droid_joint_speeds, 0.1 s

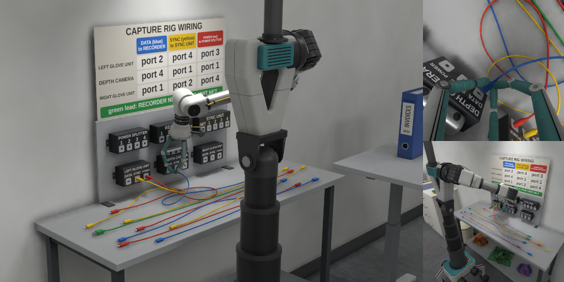R joints 61 44 -89 106 53 -73 -38, 573 -173 83, 19 0 -98, -26 96 -5, 7, tips 0 -16 198, 3 4 195, -7 5 197. Torso joints 486. Base. Camera -1193 1428 843, 68 -69 -26, -71 -70 1

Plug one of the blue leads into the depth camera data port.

[0.01, -0.03, 0.01, -0.05, 0.02, 0.00, -0.02, 1.00, 0.000, 0.000, 0.000, 0.000, 0.000, 0.000, 0.000, 0.000, 0.000, 0.000, 0.000, 0.000, 0.00]
